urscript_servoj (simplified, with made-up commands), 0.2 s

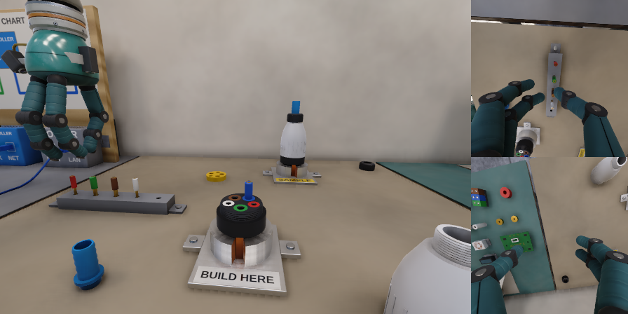R joints 105 87 -61 107 108 -103 -35, 449 -309 1060, 0 0 -100, 13 99 -1, 83, tips 0 -51 145, 12 49 147, -12 50 147. L joints 92 77 -60 107 -83 94 52, 476 269 956, -1 0 -100, 100 0 -1, 21, tips 0 15 145, 12 -31 146, -12 -15 147. Torso joints 430. Base. Head 6 14. Camera 196 9 1015, 96 9 -25, 10 -100 0
right: servoj([1.8272, 1.5148, -1.0589, 1.8602, 1.8835, -1.8015, -0.6076])
right: rq_move(86)
right: set_thumb([0.000, -0.051, 0.145])
right: set_index([0.012, 0.049, 0.147])
right: set_middle([-0.012, 0.050, 0.147])
left: servoj([1.6098, 1.3514, -1.0499, 1.8711, -1.4453, 1.6460, 0.9038])
left: rq_move(212)
left: set_thumb([0.000, 0.015, 0.145])
left: set_index([0.012, -0.031, 0.146])
left: set_middle([-0.012, -0.015, 0.147])
set_torso([0.430])
set_base([0.000, 0.000, 0.0000])
set_head([0.0973, 0.2499])

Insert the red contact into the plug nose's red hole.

right: set_index([0.012, 0.050, 0.147])
left: servoj([1.5359, 1.4037, -1.0554, 1.8331, -1.4815, 1.5853, 0.7961])
left: rq_move(213)
set_base([0.000, 0.000, -0.0002])
